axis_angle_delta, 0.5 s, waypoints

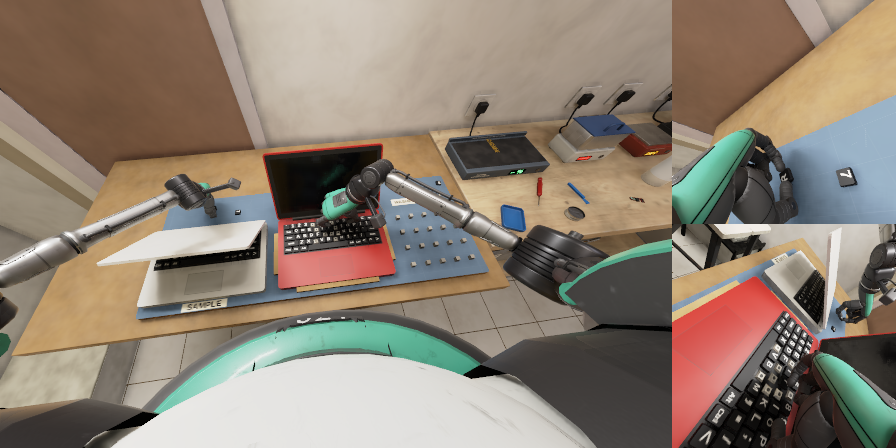R 427 -58 893, 13 -12 -99, -1 99 -12, 27, tips 16 17 107, 16 76 107, 6 43 74, -10 41 64, -21 39 59. L 532 328 878, -4 12 -99, -94 -33 -1, 4, tips 18 -33 106, 19 -60 108, 7 -44 66, -10 -41 58, -21 -40 53. Base. Head -7 58. Camera 72 -8 1465, 53 -6 -85, -11 -99 0

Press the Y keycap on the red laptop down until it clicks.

right position: 0.0 -0.2 -2.0; rotation: -0.92 0.24 -0.30 0.1; thumb: 0.0 0.0 0.0; index: 0.0 0.0 0.0; middle: 0.0 0.0 0.0; ring: 0.0 0.0 0.1; little: 0.0 0.0 0.0
left position: -2.0 -4.9 4.1; rotation: 0.00 0.01 -1.00 19.8; gripper: 0.0; thumb: 0.1 -0.4 -0.2; index: 0.1 0.3 -0.2; middle: 0.0 0.0 -0.1; ring: 0.0 -0.1 -0.1; little: 0.1 0.0 0.0
base: 0.0 0.0 0.0
head: 0.8 -0.5
